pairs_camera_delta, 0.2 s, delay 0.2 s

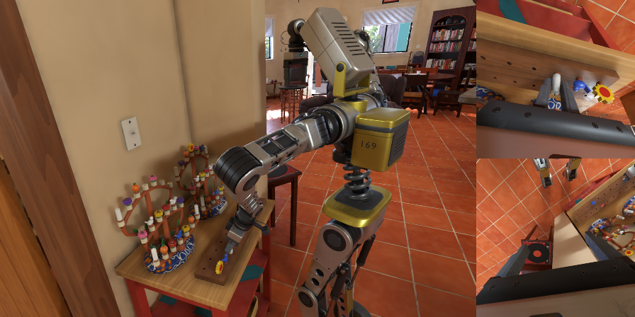R 247 -329 1099, 6 92 38, -72 30 -62, 110. L -29 318 922, -34 80 49, -35 37 -86, 20. Base. Camera 1456, -6 -92 -38

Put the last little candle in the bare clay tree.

R: position x=+0 y=+0 z=+0 | L: position x=+1 y=+0 z=+0 rotation rx=-0.1 ry=+0.0 rz=-0.1 grip=-9 | base forward=+0 left=+0 turn_left=+0.0
